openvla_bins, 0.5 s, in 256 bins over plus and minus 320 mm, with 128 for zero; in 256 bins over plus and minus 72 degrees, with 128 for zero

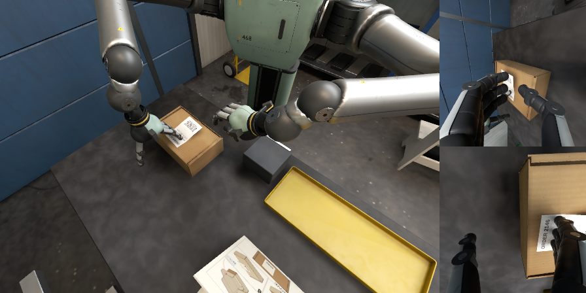R -207 4 673, 10 53 84, 69 -64 33, 126, tips 0 -76 145, 23 77 145, 0 77 145, -23 77 145. L 15 -71 612, -50 -11 86, 45 82 36, 17, tips 0 19 145, 23 -16 147, 0 -16 146, -23 -16 146. Base. Camera 632, -5 -57 -82

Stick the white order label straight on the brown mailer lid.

128 128 128 128 128 128 240 128 128 128 128 127 128 128 127 128 128 127 128 134 126 114 128 128 128 33 128 128 128 128 128 128 128 128 128 128 128 128 128 128 128
